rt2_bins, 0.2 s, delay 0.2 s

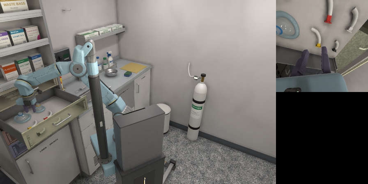R 312 505 1149, -1 0 -100, -45 -89 1, 36. Base. Camera -859 368 1840, 77 -40 -50, -46 -89 -1

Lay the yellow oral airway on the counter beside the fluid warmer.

0 125 130 104 128 128 125 126 128 128 128
